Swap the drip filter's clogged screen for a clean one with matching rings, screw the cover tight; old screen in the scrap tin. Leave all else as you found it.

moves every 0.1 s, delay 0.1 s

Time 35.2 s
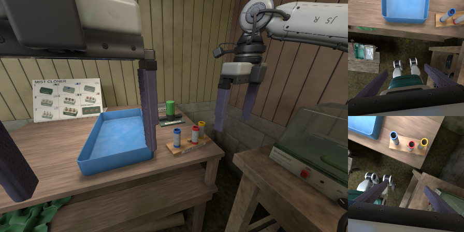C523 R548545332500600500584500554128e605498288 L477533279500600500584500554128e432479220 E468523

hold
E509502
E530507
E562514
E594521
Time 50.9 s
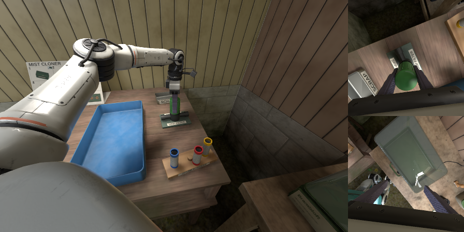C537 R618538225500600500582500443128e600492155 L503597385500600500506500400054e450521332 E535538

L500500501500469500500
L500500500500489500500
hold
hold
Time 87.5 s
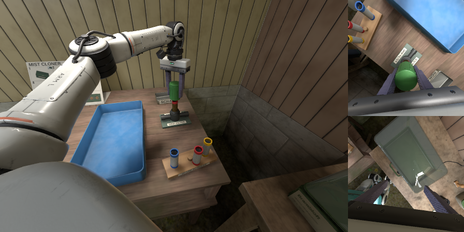C537 R618539225500600500582500443128e600492155 L502573385501600500418501557054e451519331 E535538

L503496482500546500500e486495498
L503508475500546500500
L504514470500545500500
L505517469499545500500
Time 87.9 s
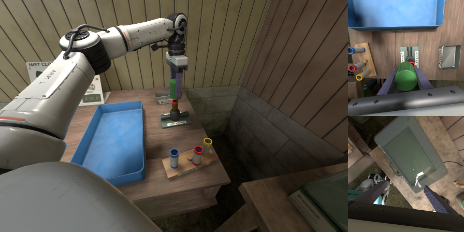C538 R618539225500600500582500443128e600492155 L504571377500600501474499597054e446517331 E535538

L506518468499545500500
L505519469499545500500
L504521473499545500500
L503524479499545500500e493508501
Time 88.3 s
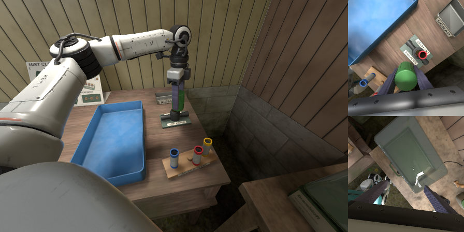C538 R618539225500600500582500443128e600492155 L506578363500600501542499591054e439521331 E535538

L502526487499541500500
L501525494499536500500
L501520498500527500500
L500513499500518500500
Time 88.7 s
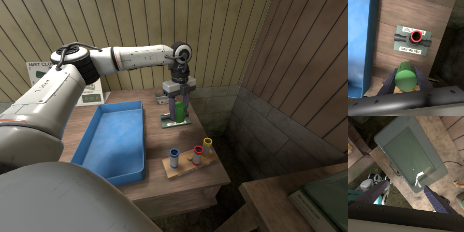C537 R618539225500600500582500443128e600492155 L507590357500600500587500549054e436525332 E535538

L500506500500509500500
hold
hold
L500500500
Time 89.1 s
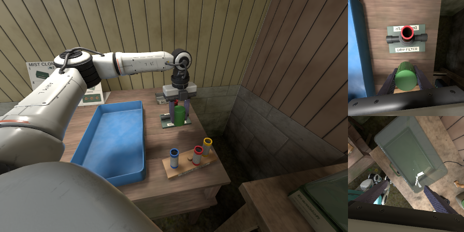C538 R618539225500600500582500443128e600492155 L507593357500600500594500533054e436527332 E535538

L500501500
L500509500
L500518500
L499528500
L500534499
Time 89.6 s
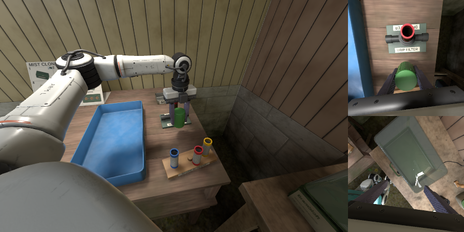C537 R618539225500600500582500443128e600492155 L507596357500600500594500534054e436529333 E535538

L500531499
L500523500
L500516500
L500511500
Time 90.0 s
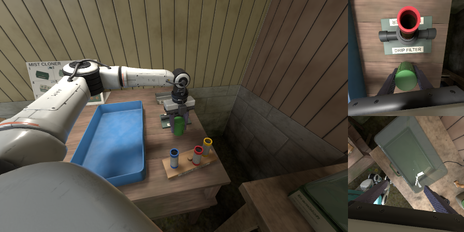C538 R618539225500600500582500443128e600492155 L507609357500600500594500534054e437534333 E535538

L500505500
hold
hold
L500500500
hold
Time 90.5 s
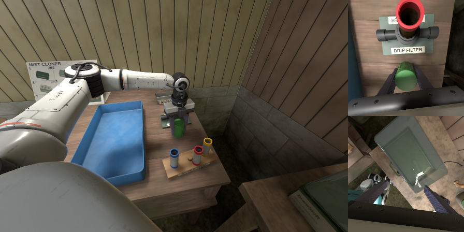C538 R618539225500600500582500443128e600492155 L507613357500600500594500534054e437535333 E535538

hold
hold
L500500500500500500516
hold
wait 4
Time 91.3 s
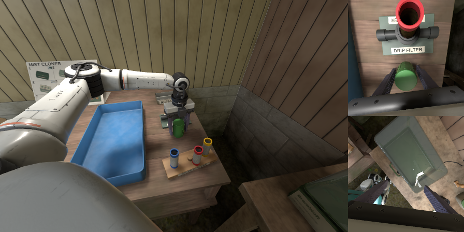C538 R618539225500600500582500443128e600492155 L507613357500600500594500534070e437535333 E535538

L500496500500502500500
L500487500500506500500
L500474500500511500500
L500460500500516500500
L500453502502519499500
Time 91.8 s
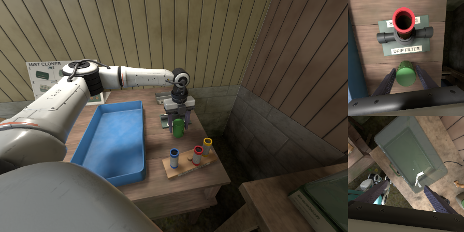C538 R618539225500600500582500443128e600492155 L507607357500600500597500525070e436533333 E535538

L498458509508519497500
L496468516515518493500
L495481523521514490500
L495490527525510489500
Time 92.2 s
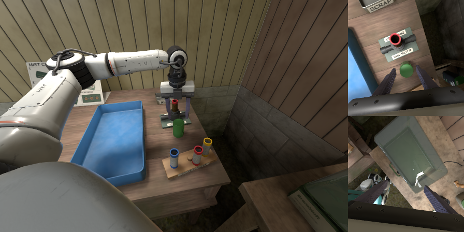C537 R618539225500600500582500443128e600492155 L506589361507599512600493496070e430528331 E535538

L495493528527508488500
L495492527528508488500
L494491526528508490500
L495494527528508492500
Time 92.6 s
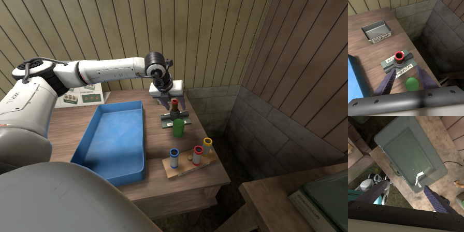C538 R618539225500600500582500443128e600492155 L504585373527584547596482477070e412533325 E535538

L498499530527509494500
L502506529524509498500
L506515524516508504500e503505502
L508520518508507507500e512500508
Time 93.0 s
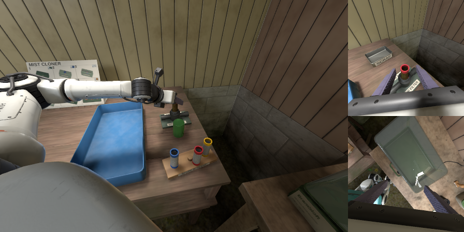C537 R618539225500600500582500443128e600492155 L503585385542557571590487457070e403539319 E535538

L508516513504505506500
L505511508503503504500
hold
L500501501
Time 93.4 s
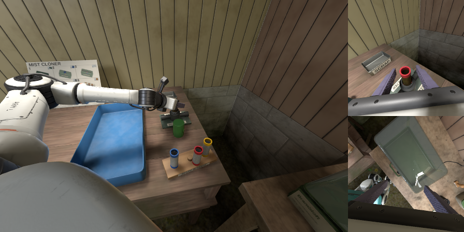C538 R618539225500600500582500443128e600492155 L506592391543554572586499450070e407539322 E535538

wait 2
L500500500500500500460
L500500500500500500460
L500500500500500500460
hold
L500500500500500500466
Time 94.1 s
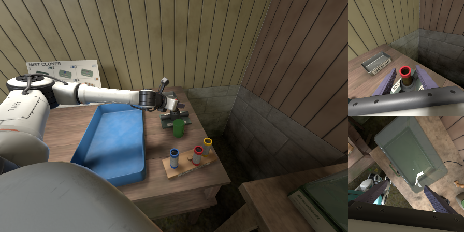C538 R618539225500600500582500443128e600492155 L506592391543554572586500449059e407539322 E535538

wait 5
L500499500
hold
L500497500
L500495500
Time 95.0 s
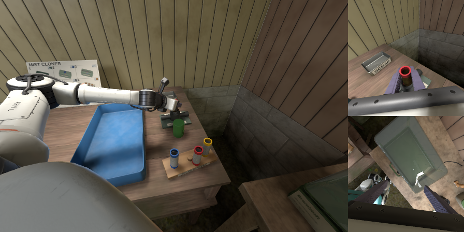C538 R618539225500600500582500443128e600492155 L506592391543554572586500449030e407539322 E535538

L500493500
L500492500500500500500
L500493500
L500495500
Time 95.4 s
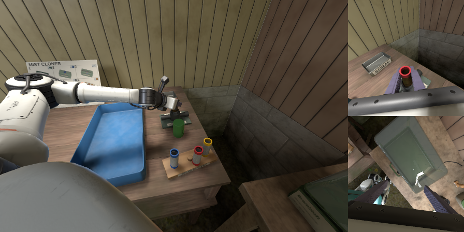C538 R618539225500600500582500443128e600492155 L506591391543555572586500449030e407539322 E535538

hold
hold
L500487499
L500474500
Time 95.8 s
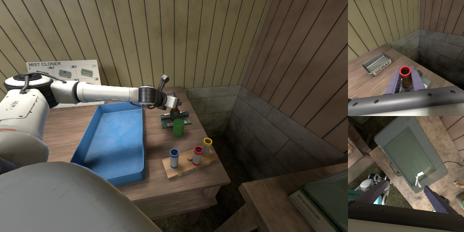C538 R618539225500600500582500443128e600492155 L506590391543555572586500449030e407539322 E535538

L499460502
L497455506500499500500
L492471523500497501500
L487490541500496501500
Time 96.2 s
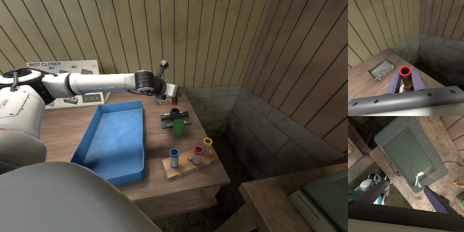C537 R618539225500600500582500443128e600492155 L506574393542554573587500450030e406535321 E535538

L485501550500496500500
L483504551500495500500e512497507
L484505550500494500500e516497509
L484505550500494500500e519498510
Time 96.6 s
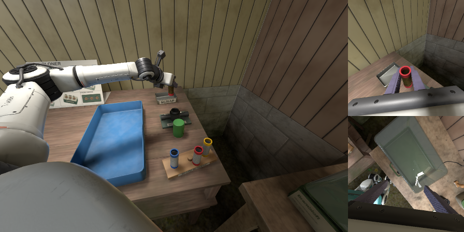C538 R618539225500600500582500443128e600492155 L500572410538555574589500454030e410534323 E535538

L484506550500495500500e521498510
L483506550501495500500
L483509550501495500500
L485515547501495500500
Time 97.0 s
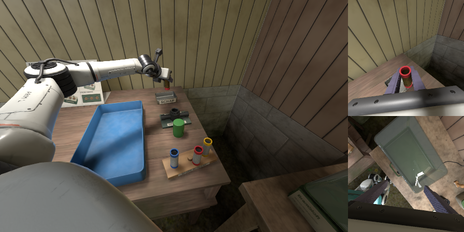C538 R618539225500600500582500443128e600492155 L492574435531555577593500463030e420533328 E535538

L489527535501496500500
L492536522501497500500
L496533511
L499525503
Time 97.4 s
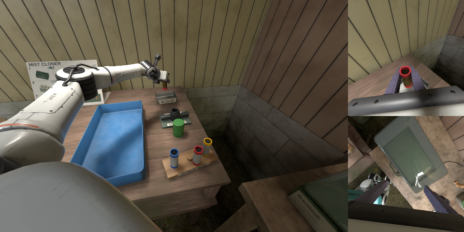C538 R618539225500600500582500443128e600492155 L487584450527554579595500468030e431538332 E535538

L500513500
hold
hold
L500511499
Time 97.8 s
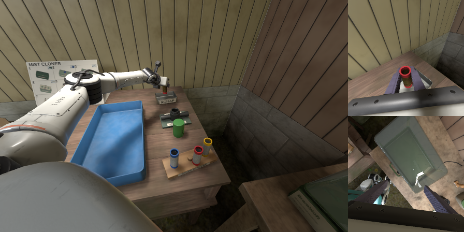C538 R618539225500600500582500443128e600492155 L487590452527554580595500468030e433541333 E535538

L500521499
L499526499
L499524499
L499519499
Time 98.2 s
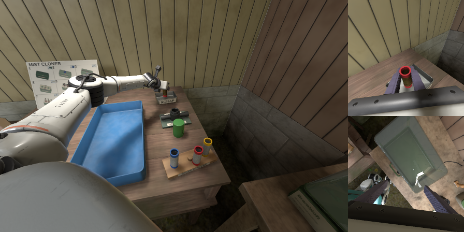C538 R618539225500600500582500443128e600492155 L487598451527554580595500468030e434544333 E535538

L500513500
L500506500
hold
L500501499499500501500
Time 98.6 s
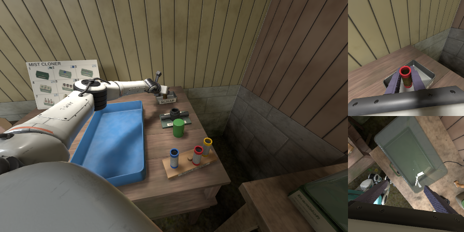C538 R618539225500600500582500443128e600492155 L487604451527554580595500468030e435547333 E535538

L500501500
hold
hold
L500501500500500500522
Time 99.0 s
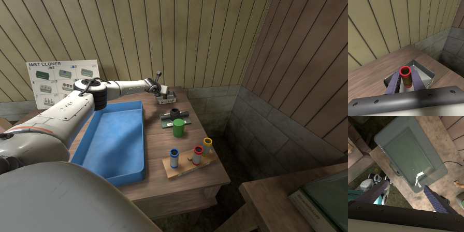C537 R618539225500600500582500443128e600492155 L487604451527555579595500468030e435547333 E535538

hold
hold
hold
L500497500
L499487498
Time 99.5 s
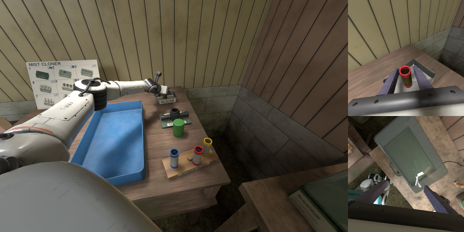C538 R618539225500600500582500443128e600492155 L486604451527555579595500468052e435547333 E535538

L498475495
L499464488
L501460479499500500500
L506473465497500501500
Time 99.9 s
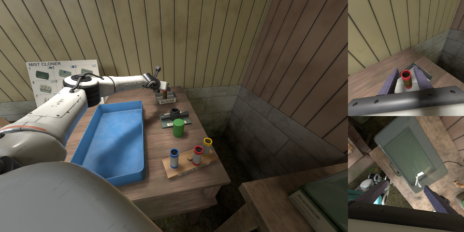C538 R618539225500600500582500443128e600492155 L486594448527555579595500468052e430542332 E535538

L511489454495500502500
L514498449495500502500
L515500447495501502500
L516501446494501502500e488493494
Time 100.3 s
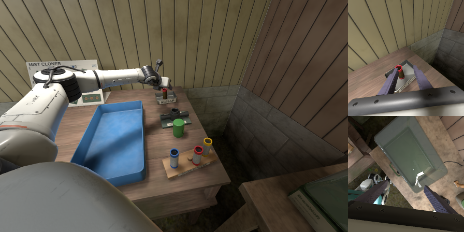C538 R618539225500600500582500443128e600492155 L489586433525559577595500468052e418537328 E535538

L516501446494500502500
L515501447494500502500
L515501447494501502500
L515501447494501502500
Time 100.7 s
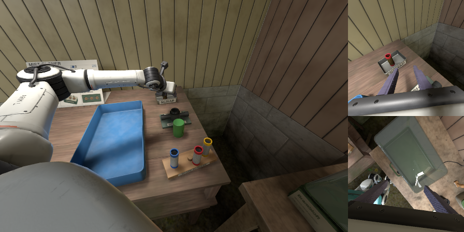C538 R618539225500600500582500443128e600492155 L497586406524565572595501468052e413535325 E535538

L515501446494500502500
L516501446494500502500
L516500446494501502500e510491504
L516501446493501502500
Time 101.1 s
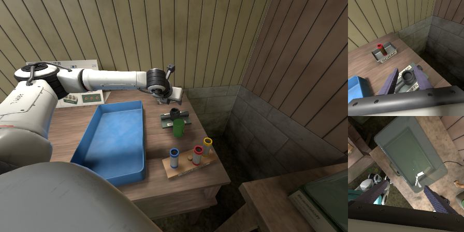C538 R618539225500600500582500443128e600492155 L503585383522571567595501467052e414533326 E535538

L515501446493501502500
L515501446494500502500
L516500446494500502500
L516500446494501502500
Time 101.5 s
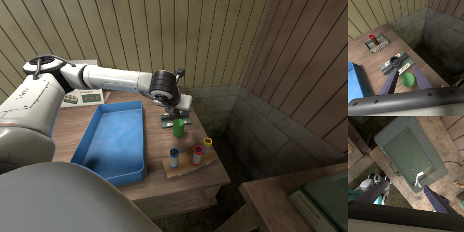C538 R618539225500600500582500443128e600492155 L510585359521577560594500467052e421529328 E535538

L515500447494501502500
L515500447494500502500e537485506
L515500447494500502500
L514499449495501502500
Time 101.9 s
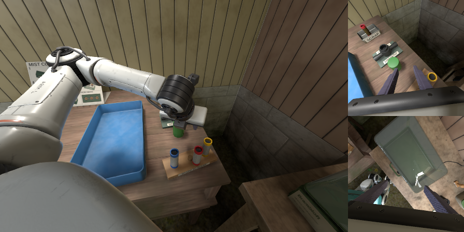C538 R618539225500600500582500443128e600492155 L517585336519582554594500466052e436524332 E535538

L513500453495501502500
L510500464496500502500
L507500476497500501500
L504500488
